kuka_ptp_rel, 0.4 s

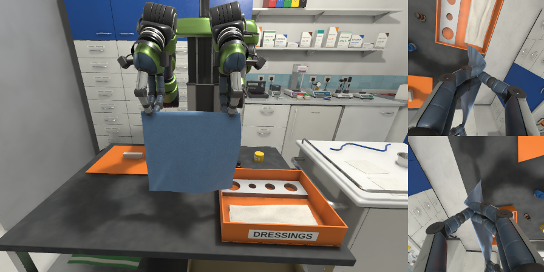R joints -13 58 83 -16 -91 -165, 766 -115 1199, 19 0 -98, -97 17 -19, 0, tips 0 -13 143, 12 -3 144, -12 -2 144. L joints -15 58 81 -18 -91 -163, 768 78 1200, 20 1 -98, 97 17 20, 0, tips 0 12 142, 12 2 144, -12 3 144. Torso joints 592. Base. Camera 1205 27 1318, -92 -2 -39, -3 100 1

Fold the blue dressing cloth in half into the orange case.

R: PTP_REL {A1 0.48, A2 -0.21, A3 0.40, A4 0.49, A5 -0.08, A6 -0.17}
L: PTP_REL {A1 -0.47, A2 0.15, A3 -0.24, A4 -0.49, A5 0.01, A6 0.15}
SET_base({forward 0.8, left 90.8, turn_left 0.13})
